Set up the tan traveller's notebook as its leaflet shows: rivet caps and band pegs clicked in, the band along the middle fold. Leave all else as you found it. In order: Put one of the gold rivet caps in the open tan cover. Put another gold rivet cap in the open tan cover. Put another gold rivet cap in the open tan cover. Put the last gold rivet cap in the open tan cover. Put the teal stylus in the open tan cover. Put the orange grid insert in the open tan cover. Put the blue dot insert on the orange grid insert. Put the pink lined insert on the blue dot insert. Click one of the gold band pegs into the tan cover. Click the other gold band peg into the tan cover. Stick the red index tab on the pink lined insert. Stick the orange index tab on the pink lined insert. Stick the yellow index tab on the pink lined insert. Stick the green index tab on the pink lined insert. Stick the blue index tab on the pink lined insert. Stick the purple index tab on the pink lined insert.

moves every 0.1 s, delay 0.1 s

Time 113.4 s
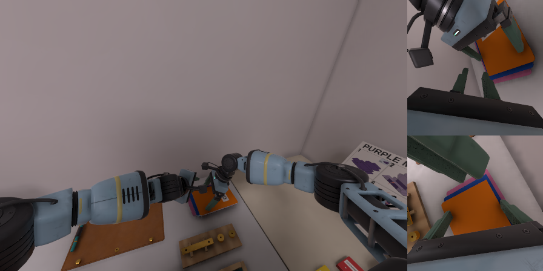C529 R503642367453588498496500600110e584572319 L494621368534564569471577443032e420560282

R502510506500517499500
R503511506500517499500
R503510506499517499500e502497500
R503511506499517499500e501496501
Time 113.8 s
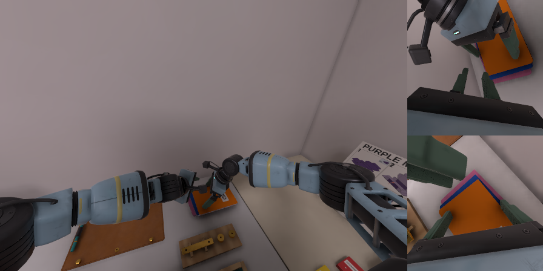C529 R503642369453588509519500598110e586570318 L494621368534564569471577443032e420560282

R504511505499518499500
R506511505499518498500
R506511505499516498500
R505511503499511499500
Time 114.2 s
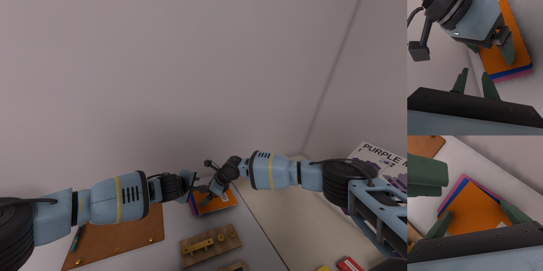C529 R504642371456588519539499592110e587568319 L494621368534564569471577443032e420560281

hold
hold
hold
R503508500 L498501500500501500500
R502496500499501499500 L487501493500505500500
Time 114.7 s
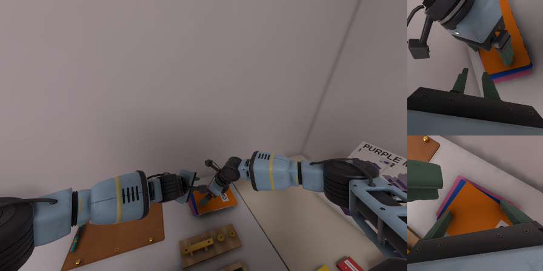C529 R504642371456587522544499590110e588568318 L494621368534564569471577443032e420560281

R500484500500498499500 L476501485500509500500
R497482498501490496500 L470501481500510499500
R498493494500483492500 L472502481499510499500
R499500494499479491500 L482502489
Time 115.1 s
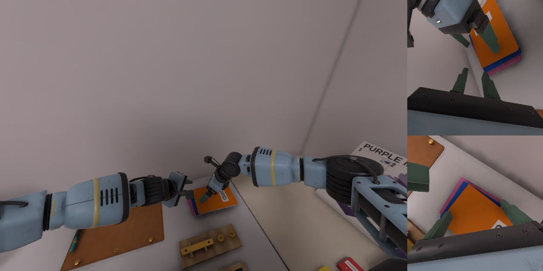C529 R504637370458589519538498593110e588566318 L485621362542564565465577446032e409557277

R499500495499478491500e484494505 L495501497500502500500
R500500495499478491500e483494505
R500500494499478492500e482497504
R499501493498477493500e482499503
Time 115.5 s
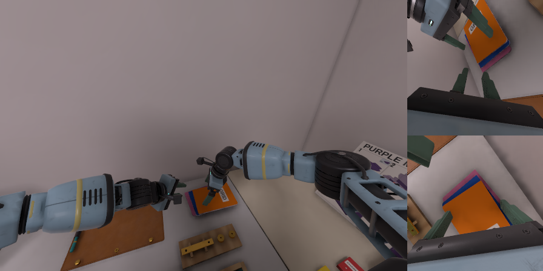C529 R504636368466594505505496600110e581564320 L481621359545564562462577448032e405555275

R499500494498479494500
R500501497498488496500
hold
R500501500500499500500
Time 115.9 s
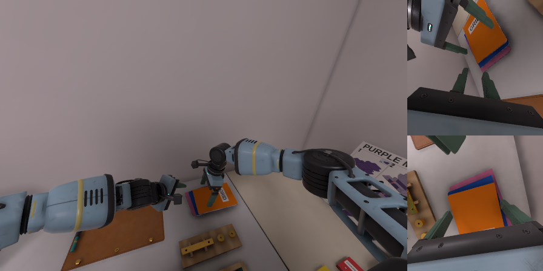C529 R503637366475597494476500597110e575564322 L481622359545564562462577448032e405555275

hold
hold
hold
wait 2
L501501499
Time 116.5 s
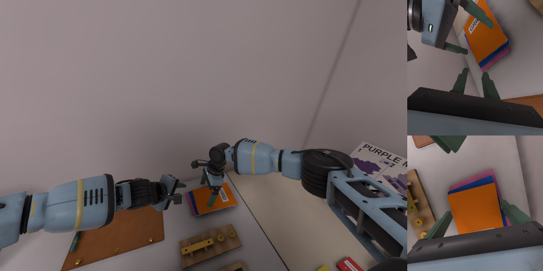C529 R503637366475597494476500597110e575564322 L481622359545564562462577448032e405555275

L501501498
hold
hold
R500501500
R500502499
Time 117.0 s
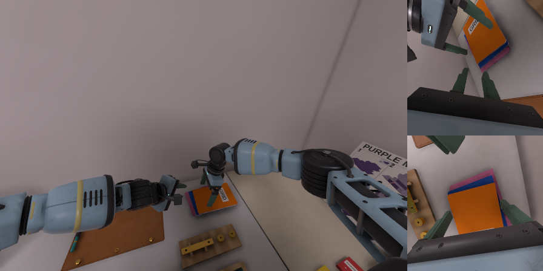C529 R503637366475597494476500597110e575564322 L481622359545564562462577448032e405555275

R500508498500499500500 L504500500500499500500
R501514498500497500500 L508500499500498500500
R501515499500497500500 L511500498500498500500
R501512500 L509500499500497500500
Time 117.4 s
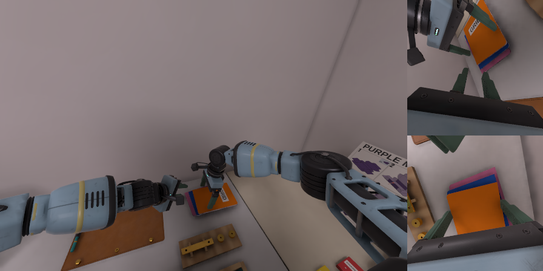C529 R503641365475597493473500596110e574567322 L483622358544564563463577447032e406557276

R500511499 L505500500
R500510499
R500511499
hold
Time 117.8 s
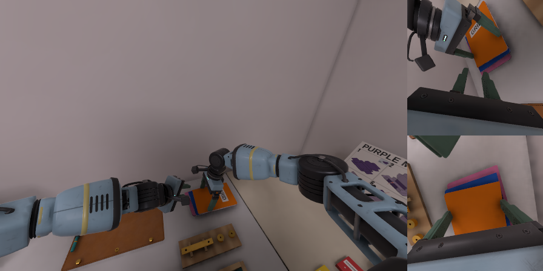C529 R503643366475596493473500596110e573568322 L485622358543564564464577447032e406559276

hold
hold
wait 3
L499499503
hold
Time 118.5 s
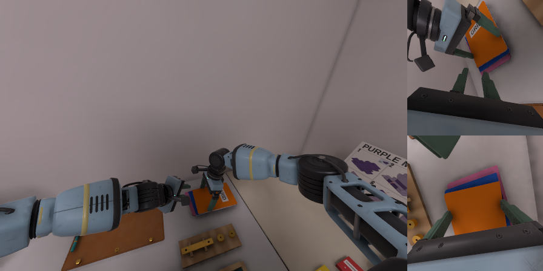C529 R503643366475597493473500596110e573568322 L485622358543564564464577447032e406559276

hold
hold
R500511500500502499500
R499511501500506499500
R499511502500511500500
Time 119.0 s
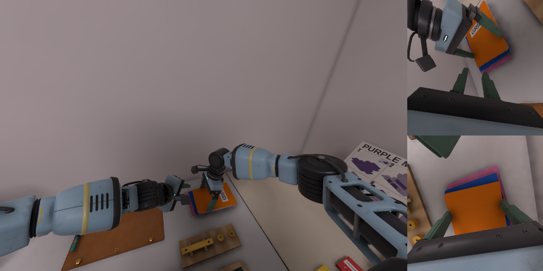C529 R503643366475597494476500597110e573568322 L485622359543564564464577447032e407558277

R499511503500515500500
R499511503500517500500
R499511503500517500500e501500500
R499511503499517500500
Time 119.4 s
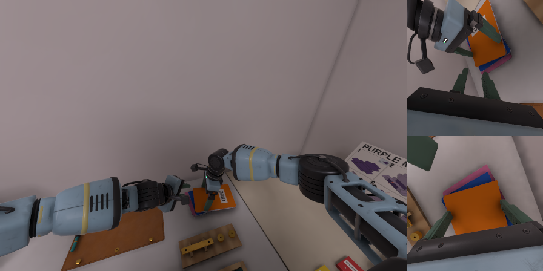C529 R502643367474596499497500600110e574567322 L485622359543564564464577447032e407558276

R500511503499517499500
R501511502500517499500 L500501501
R501511502500517499500
R502511503499517500500
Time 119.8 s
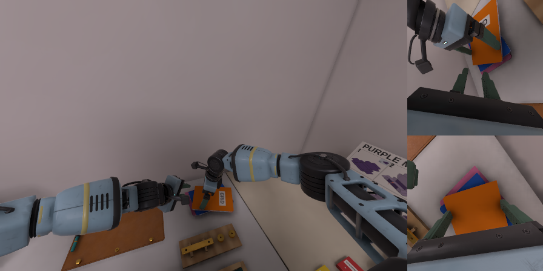C529 R501643368475597506520499598110e574566322 L485622359543564564464577447032e407559276

R501511503499517500500
R502511502499518499500
R503511502499517499500
R503511502499517499500e498499501
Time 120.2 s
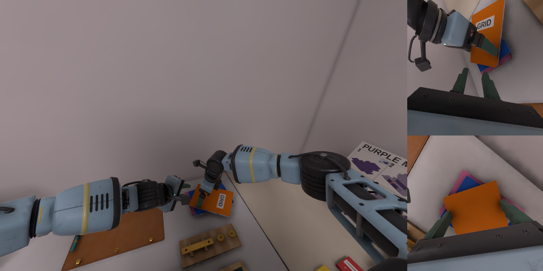C529 R501643370476596512542500591110e574566322 L485622359543564564464577447032e407559276

R503511502499516499500
R503511501499510499500
hold
hold
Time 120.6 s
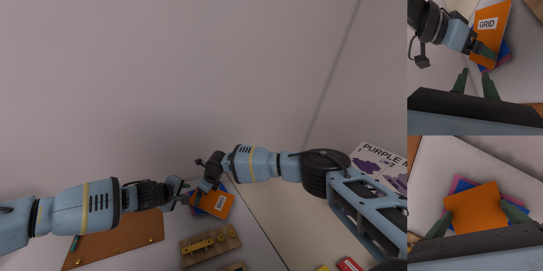C529 R501642370478596515554499584110e574564322 L485621358543564564464577447032e406558276

R502505500
R501499498500500500500
R507498492500497500500
R514498485500495500500
R518498482499494500500
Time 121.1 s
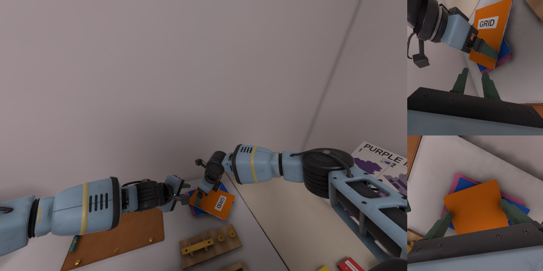C529 R503642367478596514551499586110e579563321 L485621358543564564464577447032e407558276

R517500483499495500500
R510501490499497500500
R504502496
R500507499
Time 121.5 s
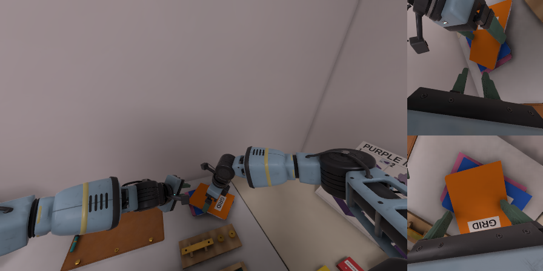C529 R509641362477597512546500589110e585562320 L485621358543564564464577447032e406558276

R500513500
R500511500e496502501
hold
R500510499498499500500
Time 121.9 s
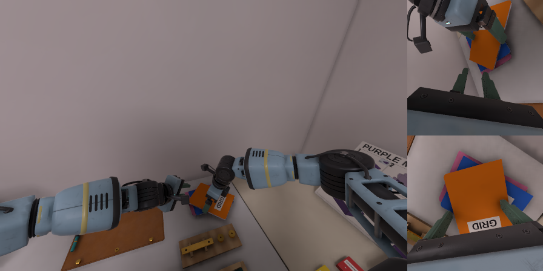C529 R509643363477596514546498589110e584562321 L485621359543564564464577447032e406558277

hold
R500510499497500501493
R501509500497500501500
R501510499
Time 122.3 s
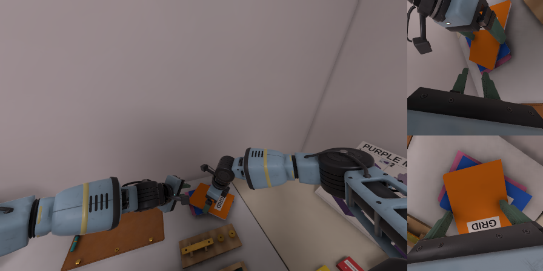C529 R509643363478596515546497589105e584562321 L485621358543564564464577447032e406558276

hold
hold
R502508501495500502500 L501501500499494500500
R502506502492500503500 L501501499499488500500
R503503503488500505500 L501501499500491500500
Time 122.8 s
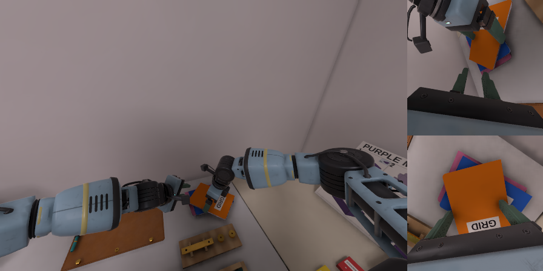C529 R509642363478596514546498589105e584562321 L485621358540564565466577445032e407559276

R504501503485500507500
R504499505483500508500 L500501502
R504498505481500509500
R504498504481500510500
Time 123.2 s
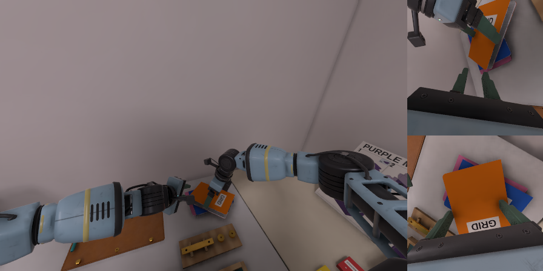C529 R510639365468595495545520587105e583565320 L485621358535564568471577443032e407563276

R504499505482500509500 L503501502
R505499505481499509500 L515501506
R505500506482500509500 L528501509
R504502505484500508500 L530501510
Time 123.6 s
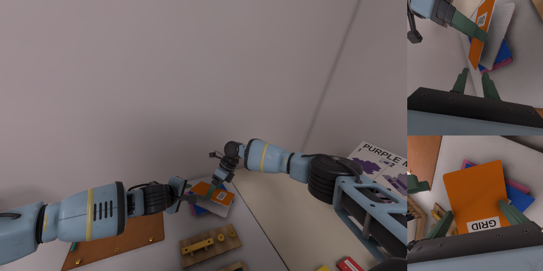C529 R511634367456585472540547579105e576569321 L490621359535564568471577443032e413563278

R504504505487500506500 L526501509
R504505504489500505500 L522502509e523500507
R503507502493500503500 L516507512
L509512515
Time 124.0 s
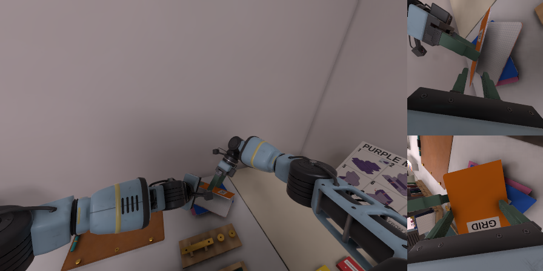C529 R512632369449576459536562570104e565571322 L500621362535564568471577443032e421564281

L506514513
L504509511
L502505507
L501502503
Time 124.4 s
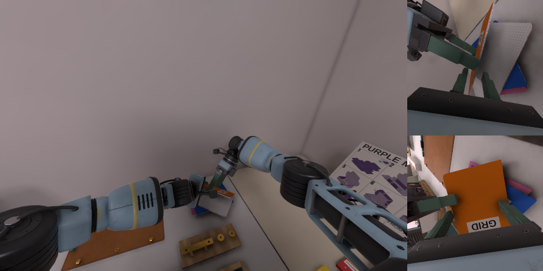C529 R512632369449575458535563569104e563571322 L503626368535564568471577443032e428567282

hold
hold
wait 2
L500502503
L500503503
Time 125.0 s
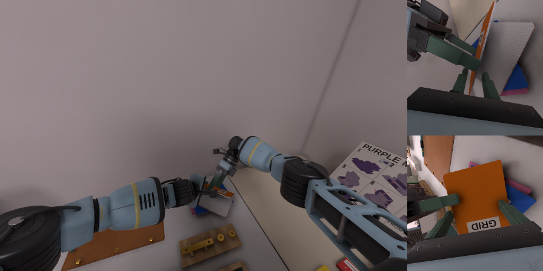C529 R512632369449575458535563569104e563571322 L503626368535564568471577443032e428567282

hold
hold
hold
Le503492502
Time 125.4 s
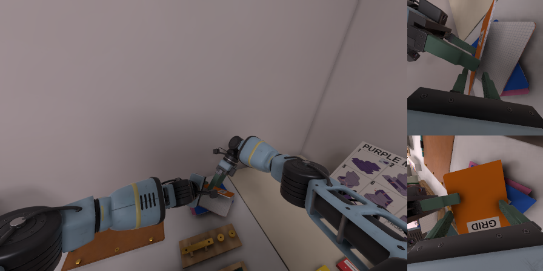C529 R512632369449575458535563569104e563571322 L503627368535564568471577443032e428567282

Le506482504
L501500502e509477505
Le511476505
Le512476504
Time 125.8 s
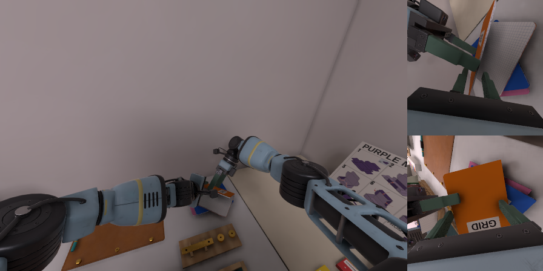C529 R512632369449575458535563570104e563571322 L504627368535564568471577443032e432558284

L500501501e513478503
Le513480502
L500500502e514482501
Le515484501
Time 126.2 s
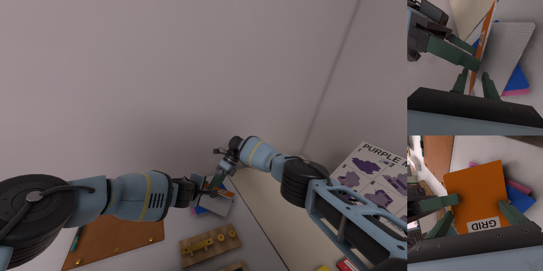C529 R512632369449575458535563570104e563571322 L504627368535564568471577443032e438550285

Le513486500
hold
hold
hold
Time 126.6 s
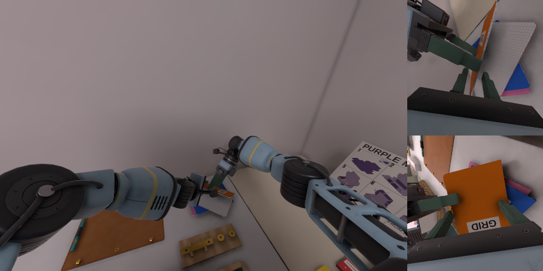C529 R512632369449575458535562570104e563571322 L503627368535564568471577443032e441546285

R500501502500500500500 L500501501
hold
hold
hold
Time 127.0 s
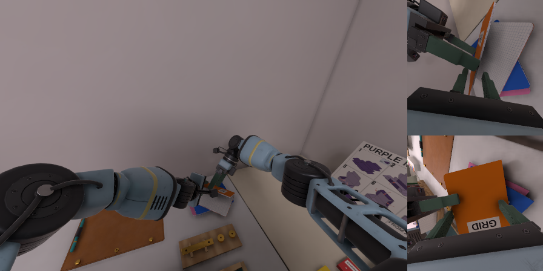C529 R512631369449576459536562570103e563571321 L503627367535564568471577443032e441546285

hold
R500500500500500500500
hold
hold
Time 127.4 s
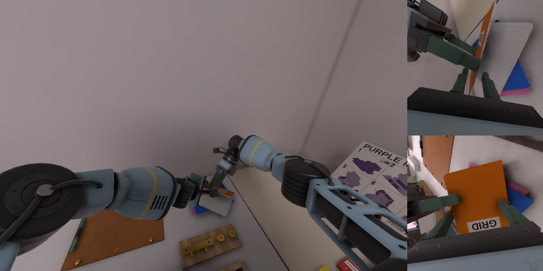C529 R512631370449576459536562570103e564571321 L503626368535564568471577443032e441546285

hold
R500501499500500500507 L500501500500500500468
hold
R500501500
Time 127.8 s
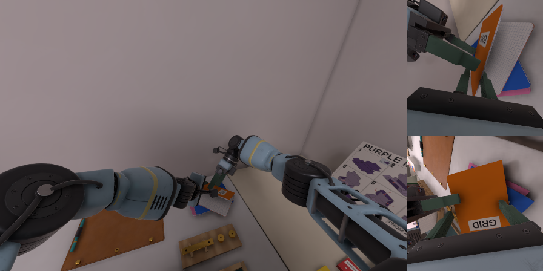C529 R512631369449576459536562570110e564571321 L503627368535564568471577443017e441546285

hold
R500500500
R502497500497500501500
R506493500496500501500 L500502499
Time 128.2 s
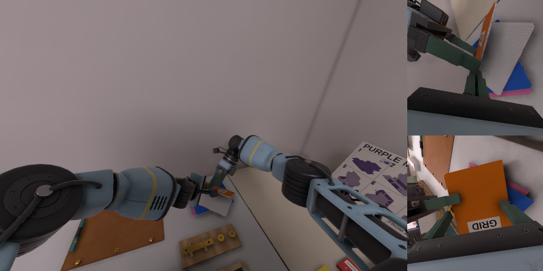C529 R512631370449576459535562570110e564571321 L503626368535564569471577443003e440546285

R513486505 L498499496
R522479512500500499500 L496495491e487495499
R520485516505500497500 L493485487e476490497
R513498519510500495500 L490474484e472484496
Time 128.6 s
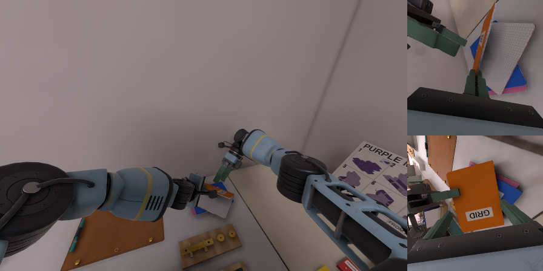C529 R520624374450576459536562570110e561566322 L502623364535564568471576443003e435544284

R509507521513500493500 L490467485e476475494
R506510521514500493500 L492464488
R508511521514500493500 L494463491
R509510521514500493500 L494463491
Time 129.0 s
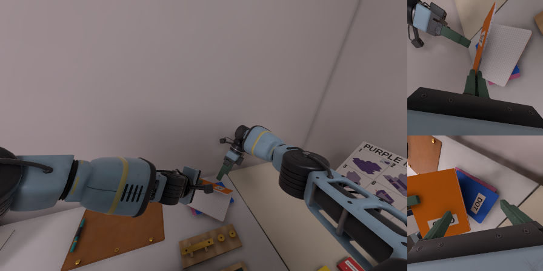C529 R524627383458588476541542581110e562565322 L498608358535564568470577443003e427531281

R510510520515500493500 L493463491
R512510519514500493500 L492463491
R520507510510501495500 L486471491497497496500
R527503496 L477486491493493491500
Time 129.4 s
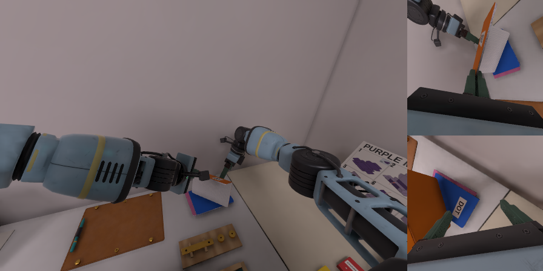C529 R528631390467594492544523587110e567564322 L495594354535565568471576442003e424519277

R534501488e547494494 L471492491490490488500
R533500487500500500500 L470493491490489488500
R523500490 L471493491490490488500e472498487
L471494491490490488500e466505486
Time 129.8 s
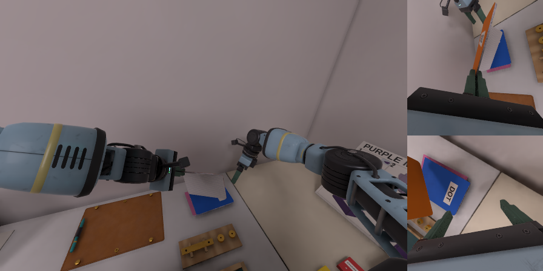C529 R542631386468595495545520587110e586562320 L482590350536568564493570429003e414514271

L469493492490489489500e464510485
R499501500 L469495491489490489500e465512484
R501500500 L470494491489489489500e470510484
L471491491490489490500e475505483
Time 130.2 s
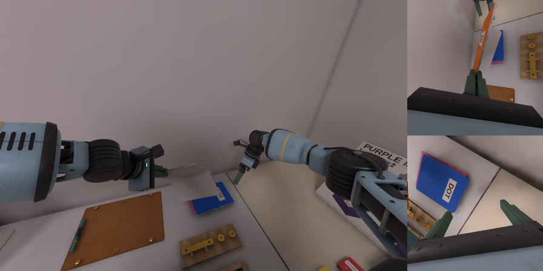C529 R543631386468594494545520587110e589562319 L467586346539572557520554418003e396518262

L472494490489489490500e476507483
L473493492490489490500e480505484
L476496493489489490500
L480495494489489490500
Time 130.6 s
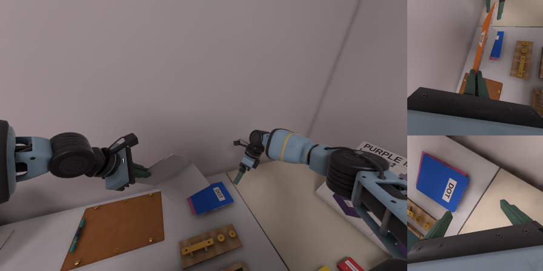C529 R543631385468595494545521587110e589562319 L456584342540575552538538416003e389519256

L484496496490488491500
L488498497489488492500
L492498498489488492500
L494499498489488491500
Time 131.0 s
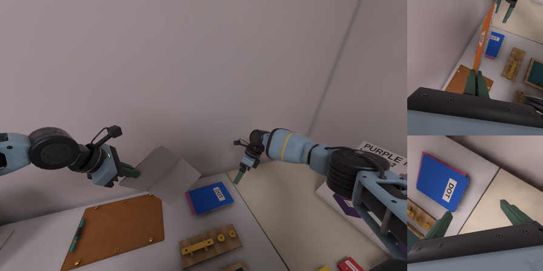C529 R543631385468595494545521587110e589562319 L449582340542578546559515421003e384522252

L495499499489488491500
L495499499489488492500e501498500
L496499499489488492500e502496500
L496499499489488493500
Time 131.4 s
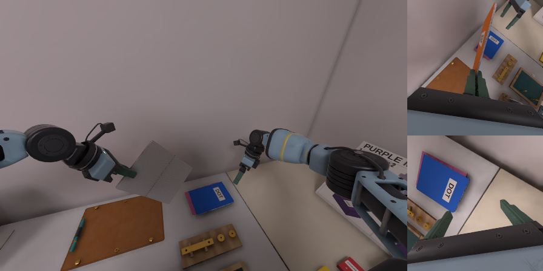C529 R543631386468595494545521587110e589562319 L447582340543580541572496431003e383522252

L495500499489488493500
L494499499489487493500
L493500498489487493500
L492500498489488494500
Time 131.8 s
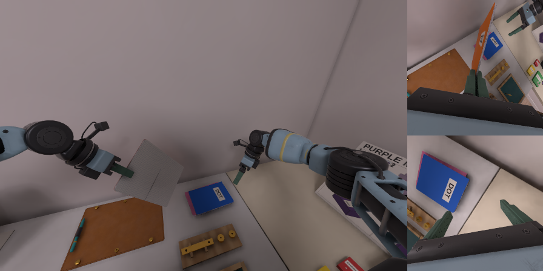C529 R543631385468595494545521587110e588562319 L445582339545583534584475451002e384522253

L490502497488487494500
L488504497488487494500
L485505497489487494500
L483506496489487495500
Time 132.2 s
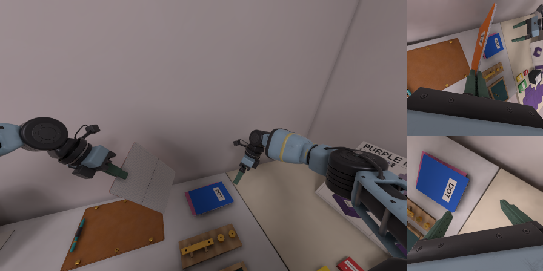C529 R543631385468595494545521587110e588562319 L440583338546584528588462472002e384523253

L483506495488487495500e494507498
L483506496488487495500
L483507496488487496500
L482506496489487497500e496507498
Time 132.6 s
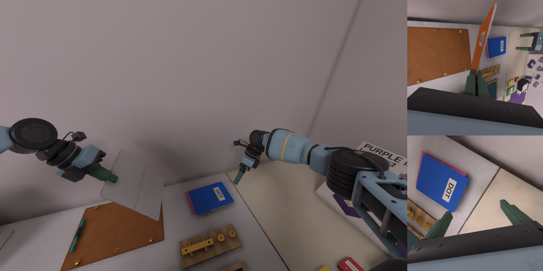C529 R543631385468595494545521587110e589562319 L433585336547586522588452498002e382525252

L482506495489487496500e494511498
L483506495488487496500
L488505497491491497500
L496502499497496499500
